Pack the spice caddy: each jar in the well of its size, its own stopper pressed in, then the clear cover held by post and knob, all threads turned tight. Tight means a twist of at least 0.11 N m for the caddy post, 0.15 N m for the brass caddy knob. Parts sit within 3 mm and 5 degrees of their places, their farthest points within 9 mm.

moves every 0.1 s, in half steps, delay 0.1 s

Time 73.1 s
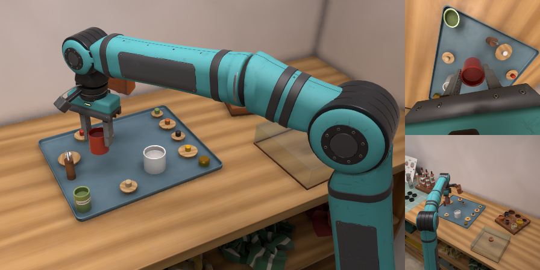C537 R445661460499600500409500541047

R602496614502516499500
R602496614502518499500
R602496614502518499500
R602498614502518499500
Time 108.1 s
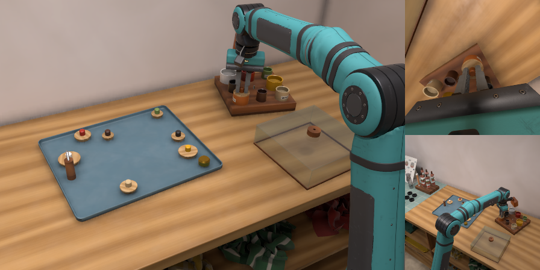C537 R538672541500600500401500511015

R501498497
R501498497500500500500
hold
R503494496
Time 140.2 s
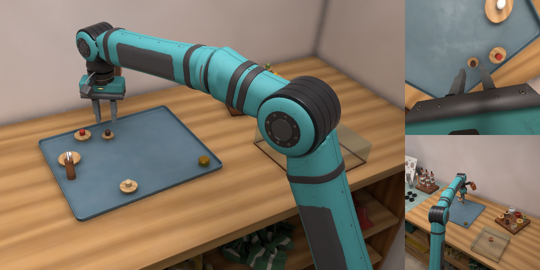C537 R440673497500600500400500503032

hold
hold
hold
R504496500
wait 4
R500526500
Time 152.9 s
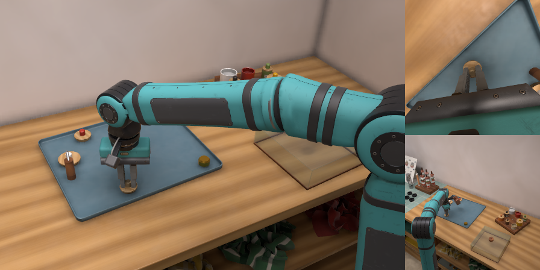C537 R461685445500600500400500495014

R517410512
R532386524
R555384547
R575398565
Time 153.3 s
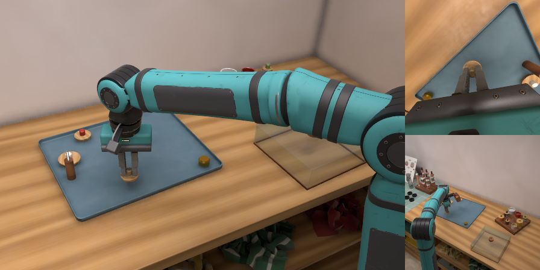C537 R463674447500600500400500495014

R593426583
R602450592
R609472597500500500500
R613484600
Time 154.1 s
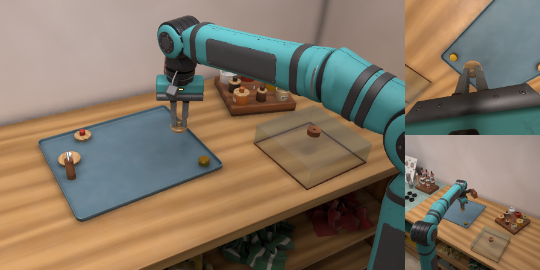C537 R495659477499600499400499496014

R614498604
R614498604
R614500602
R614500604
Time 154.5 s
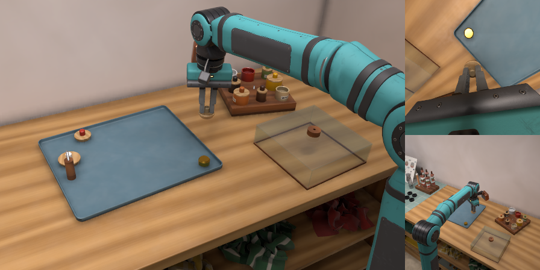C537 R513659494499600499400499496014

R614498604
R614498604
R614498604
R614498602
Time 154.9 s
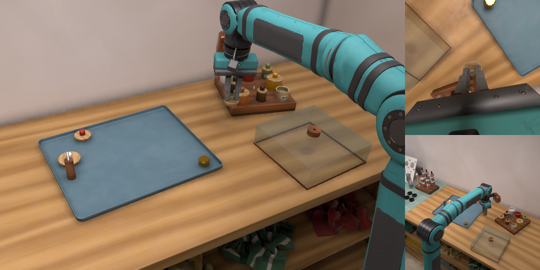C537 R529659509499600500400499496014

R614500602
R614500602
R614500602
R613500600
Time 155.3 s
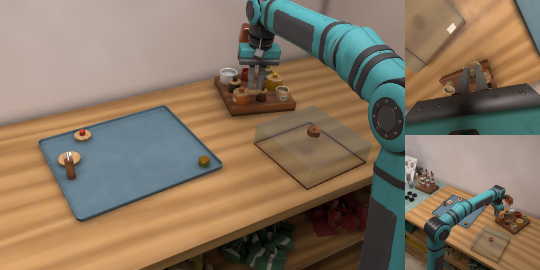C537 R546659526499600500400499496014

R605500593
R593502583
R576506567
R560508553
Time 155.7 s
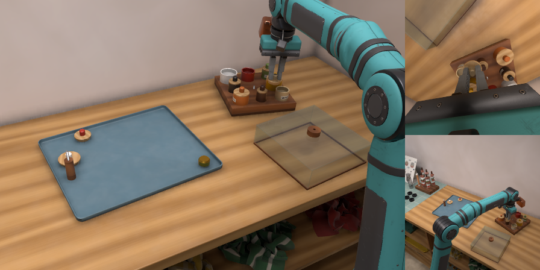C537 R565659543499600500400499496014

R540512536
R524512521
hold
R504504503
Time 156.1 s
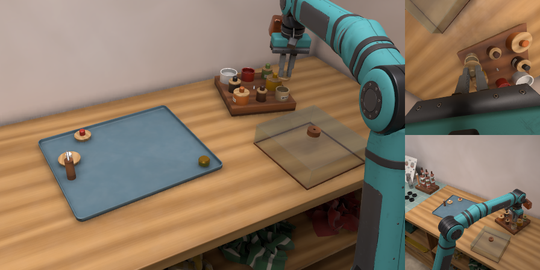C537 R571661549500600500400500496014

hold
hold
hold
R501518497
R501538497
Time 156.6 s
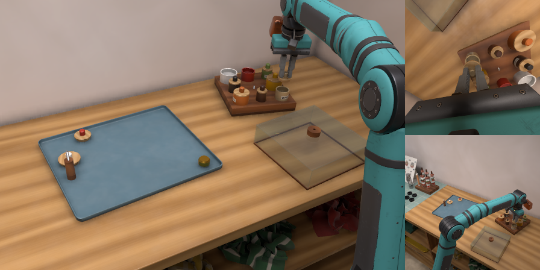C537 R572662549500600500400500495014

R501550497
R501550497
R501544497
R501540497
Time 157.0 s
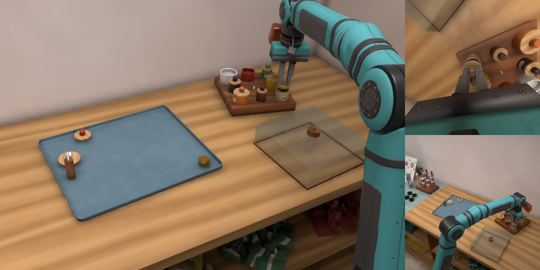C537 R572669549500600500400500495014

R499536498
R499534498
R499536498
hold
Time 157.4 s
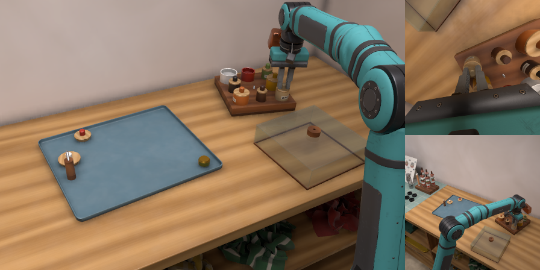C537 R572672549500600501400500495015

hold
hold
R500516500
R502502499500500500513
R501498497
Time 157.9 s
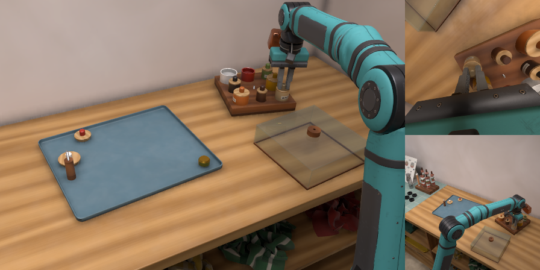C537 R572672549500600500400500495022

R501498497500500500500
hold
R501494497
R501476497
R498454496
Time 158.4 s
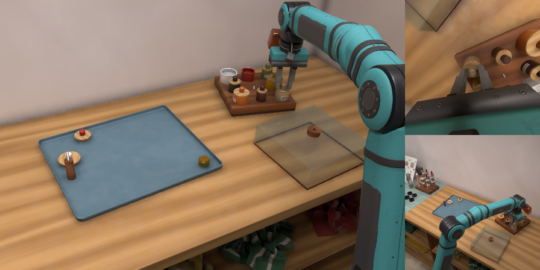C537 R572672549500600500400500495028

R487436493
R469434487500500500504
R436446474500504500500
R402462464500506500500
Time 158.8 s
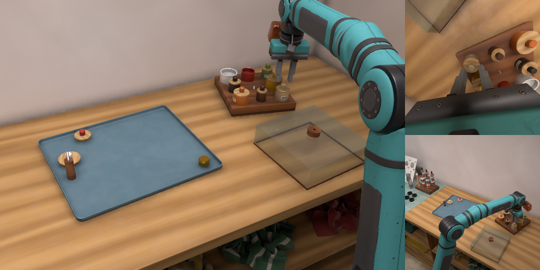C537 R569663548500600500400500496032

R377476454500510500500
R364486452500512500500
R360492449500514500500
R360494449500514500500
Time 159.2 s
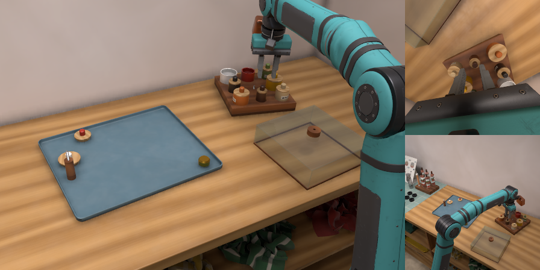C537 R553660542500600500400500500032

R362496448501514502500
R362496448501514502500
R362496448501516502500
R360496449499516503500
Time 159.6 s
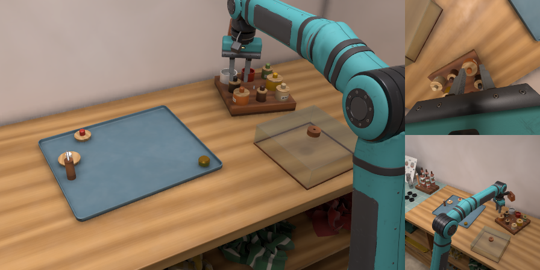C537 R531659535501600500400501508032

R360498449498516501500
R361498451498514501500
R362498448500514500500
R363498450501514502500
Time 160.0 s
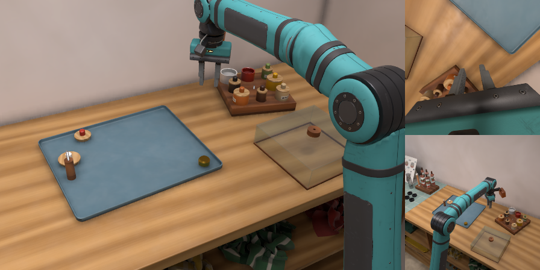C537 R508659527501600500401501517032

R362498448501514502500
R363498450499514503500
R362496448499514503500
R363498450498516501500
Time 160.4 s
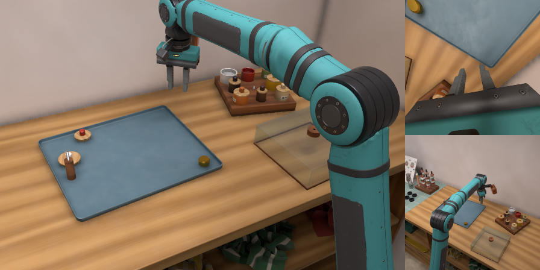C537 R486659519500600500403500524032

R362496448500516500500
R362498448500516500500
R362498448501514502500
R363498450501514502500
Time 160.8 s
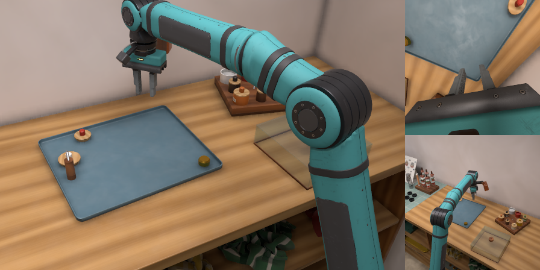C537 R463659511501600500406501533032

R363502450499514503500
R363510450498514501500
R369528452498514501500
R379546455500512500500
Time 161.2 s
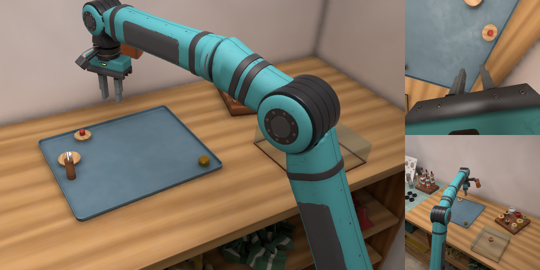C537 R441660503500600500408500540032

R408558463501510502500
R438560475
R470550486
R488534495
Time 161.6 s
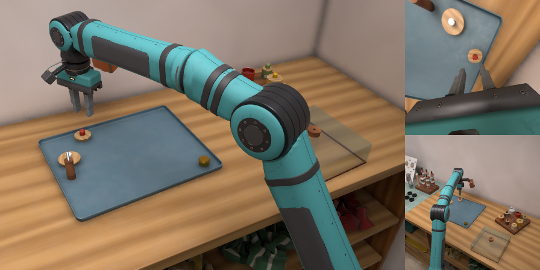C537 R424669497501600500411500546032

R498518496
hold
hold
hold
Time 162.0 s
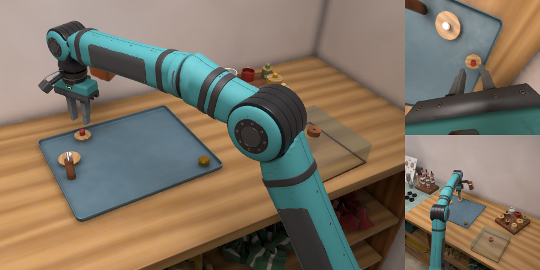C537 R423673496500600500411500546032

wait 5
R501522502
R500550504
R500566504
R501560502
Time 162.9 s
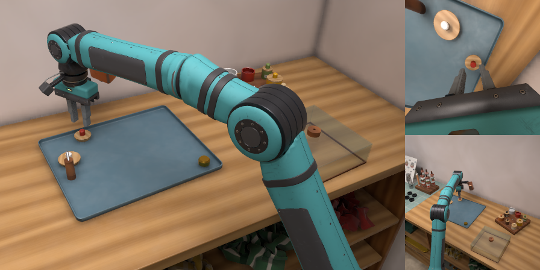C537 R422676496500600500411500546032

R502536499
R503516496
hold
R501498497500500500468
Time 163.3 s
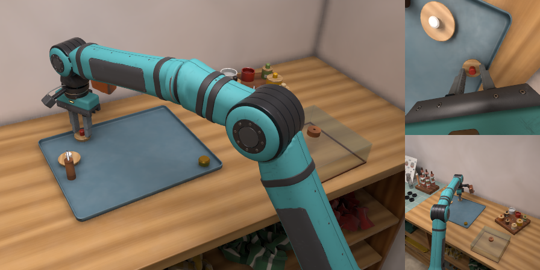C537 R422685497500600500411500546032

R502496499
hold
hold
R502492499
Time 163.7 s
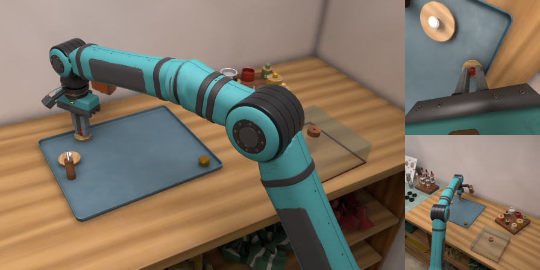C537 R422685497500600500411500546014

R502472499
R505446502500502500500
R518410509500504500500
R534386519500506500500
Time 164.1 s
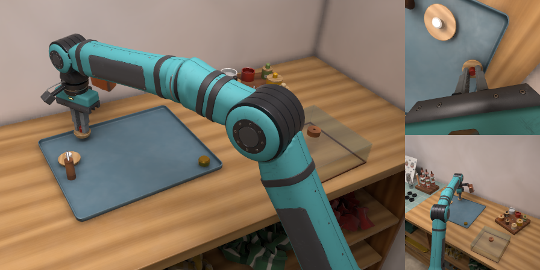C537 R422680497500600500411500546014

R561384537500510500500
R584398552500512500500
R605424566500514500500
R617448573500516500500
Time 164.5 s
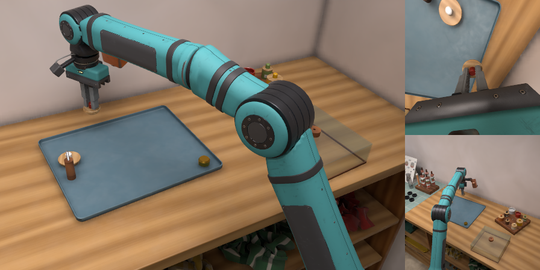C537 R434662505500600500414500552014

R623470577500516500500
R627484580500516500500
R629492579500514500500
R630494580502514499500
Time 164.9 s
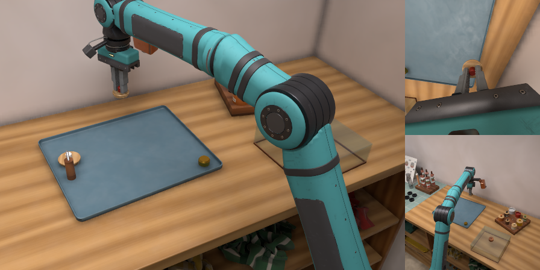C537 R451659516500600500419500558014

R628498581502516499500
R628496581502516499500
R628496581502516499500
R630496580500516500500
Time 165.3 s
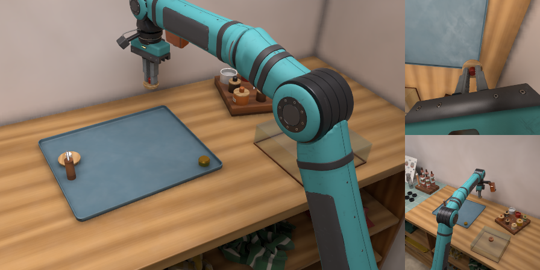C537 R474659531499600500425500566014

R628498581499514498500
R628498581499514498500
R628498581502514499500
R627496580502516499500
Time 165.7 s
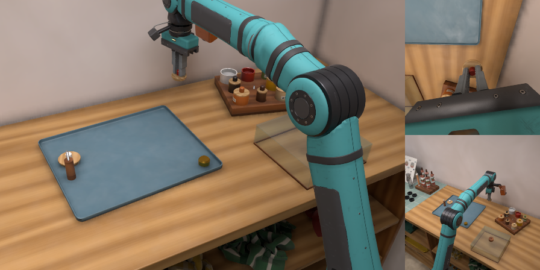C537 R491659543500600499430500571014

R629496579502516499500
R630496580500516500500
R630496580500516500500
R628496581500516500500
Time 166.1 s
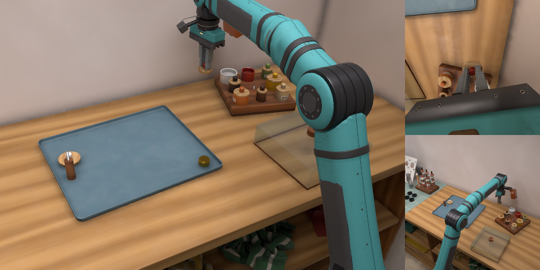C537 R512659556500600500436500577014

R627498580502516499500
R624498579502514499500
R617500573502512499500
R604500564500510500500
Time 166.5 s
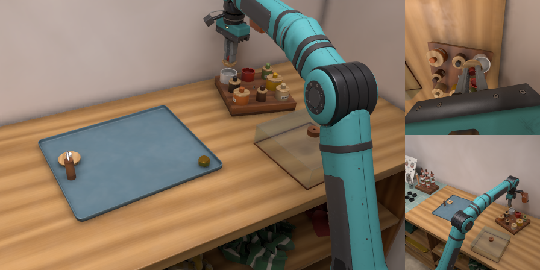C537 R531659569499600500443500582014

R585506554
R567508540
R547512526501502497500
R528512515
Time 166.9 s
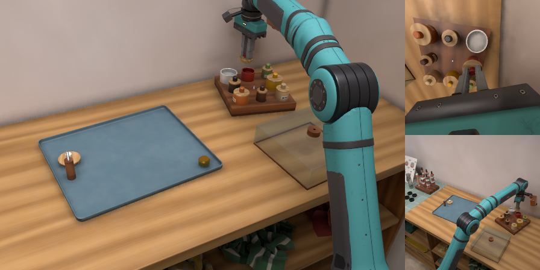C537 R545660578499600500446500584014

R514506506
hold
hold
R502498499
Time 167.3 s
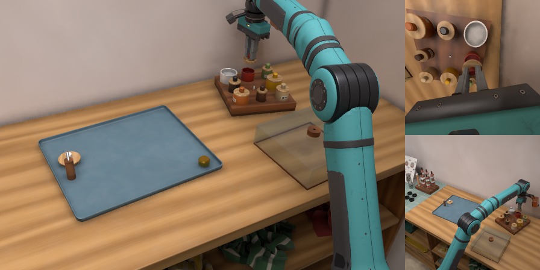C537 R547661580501600500446500584014

hold
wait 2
R500518496
R497538495
R497550495
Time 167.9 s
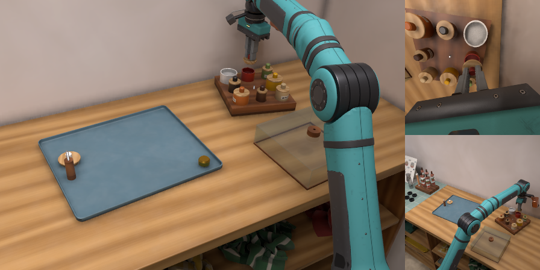C537 R547663580501600500446500584014

R500550496
R501544497
R501540497
R502536499
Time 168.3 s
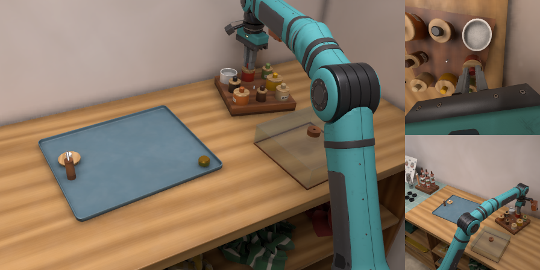C537 R547671579501600500446500584014

R501534497
R502534499498500501500
hold
hold
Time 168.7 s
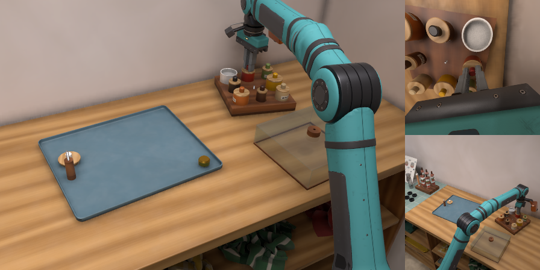C537 R547672579500600501446499584015

R500532500
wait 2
R500516500
R502502499500500500513
R501498497
